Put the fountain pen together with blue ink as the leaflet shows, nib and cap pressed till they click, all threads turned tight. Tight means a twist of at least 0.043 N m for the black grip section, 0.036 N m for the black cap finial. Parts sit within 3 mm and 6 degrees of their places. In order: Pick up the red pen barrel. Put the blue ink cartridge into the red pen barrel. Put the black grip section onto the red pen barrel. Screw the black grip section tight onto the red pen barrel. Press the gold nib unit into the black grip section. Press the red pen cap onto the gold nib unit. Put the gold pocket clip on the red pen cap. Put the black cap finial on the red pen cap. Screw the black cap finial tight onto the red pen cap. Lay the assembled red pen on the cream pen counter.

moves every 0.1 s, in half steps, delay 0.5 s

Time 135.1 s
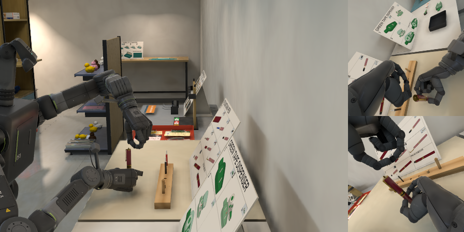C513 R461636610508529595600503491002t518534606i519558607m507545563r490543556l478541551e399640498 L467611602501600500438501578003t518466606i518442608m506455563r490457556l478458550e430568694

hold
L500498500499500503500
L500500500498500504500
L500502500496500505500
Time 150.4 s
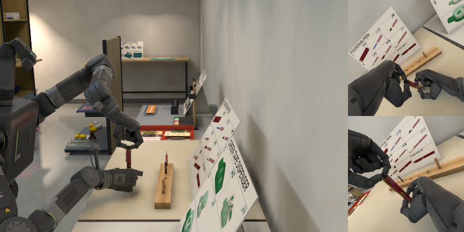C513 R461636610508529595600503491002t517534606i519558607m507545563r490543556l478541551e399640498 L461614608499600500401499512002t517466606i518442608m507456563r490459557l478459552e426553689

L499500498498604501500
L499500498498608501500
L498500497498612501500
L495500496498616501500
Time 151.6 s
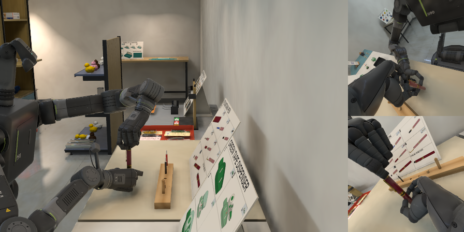C513 R461636610508529595600503491002t517534606i519558607m507545563r490543556l478541551e399640498 L461614607499600499569501573002t518466606i518442608m507455562r490457556l478458551e438585682

L499498503502494499500t500503500i500498499
L498498501503452501500t500503501i500498500e496494540
L500500500503410501500t499504500i499496500
L501498506502386499500t499501500i499496500m500501503r500502502l500501502e485492610
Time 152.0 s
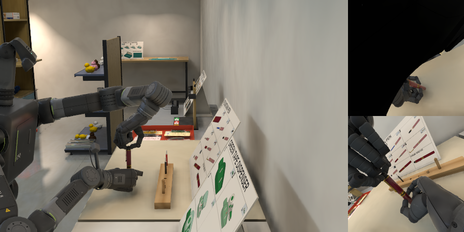C513 R461636610508529595600503491002t517534606i519558607m507545563r490543556l478541551e399639498 L461614606499600499599501513003t518466606i518442608m507455562r490457556l478458551e440578664

L501496506500382500500m500501506r500501504l500501503
L500494504500382500500r500502507l501502506e465478611
L499496503500382500500m500500506l500501504
L499496503499382498500m500500506r500500504l500500503e452452586
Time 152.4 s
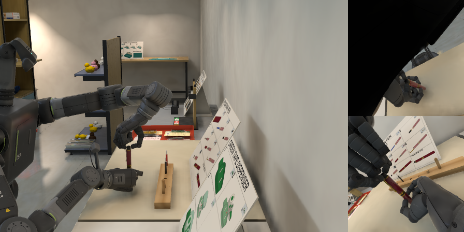C513 R461636610508529595600503491002t517534606i519558607m507545563r490543556l478541551e399640498 L461614606499600500598501520007t518469606i518440608m507455562r490457556l478458551e440577665

L500498504499384498500r500500502l500500502
L500496504499392498500r500500502e444416543
L498496504497402499500t501500500e446402515
L497496502500408500500r500500501l501500501
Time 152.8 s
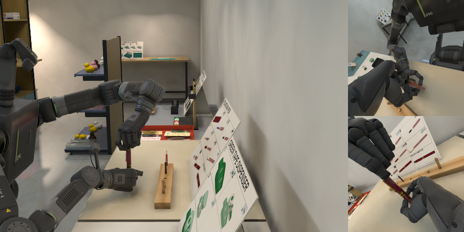C513 R461636610508529595600503491002t517534606i519558607m507545563r490543556l478541551e399640498 L461614607499600501563500577010t517470606i518436608m507456567r490458559l478459553e436575687

L497498502500412500500r500501501
L498498501502412499500e454400444
L498498504502412499500m499500501l500501501
L497498502502408499500r500500501e480442433
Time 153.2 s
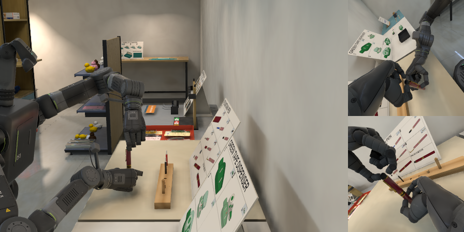C513 R461636610508529595600503491002t517534606i519558607m507545563r490543556l478541551e399640498 L462614607498600501481499598009t517470606i518435608m507456573r490459564l478460558e426564700

L497496502502402499500e505476436
L498498501500394500500e516486422
L498498501500386500500e526498412
L494498499502382499500e535514408
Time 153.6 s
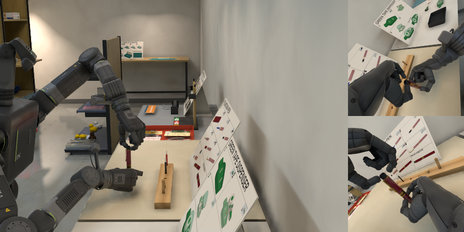C513 R461636610508529595600503491002t517534606i519558607m507545563r490543556l478541551e399640498 L461614608498600500428499569010t518470606i518435608m507456573r490460565l479460559e416543695

L493500500503382501500
L493500500503382501500
L493498497501382502500
L492498495501382502500e537550426
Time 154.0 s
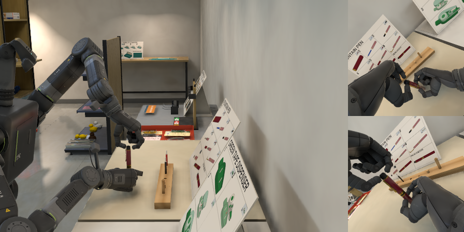C513 R461636610508529595600503491002t517534606i519558607m507545563r490543556l478541551e399640498 L461614608498600499401498510010t518470606i518435608m506457574r490460566l478461560e415535681

L493498497501382502500e561586453
L496502500501382502500e562596467
L497502502501398502500e532560468
L496500500501442502500
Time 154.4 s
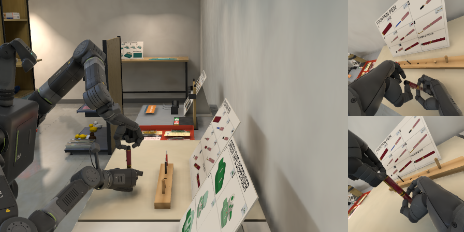C513 R461636610508529595600503491002t517534606i519558607m507545563r490543556l478541551e399640498 L461614608500600499424499435010t518470606i517435608m506457574r490460566l478461560e420537663

hold
L497498502498498501500
hold
Lt500498500i500502500
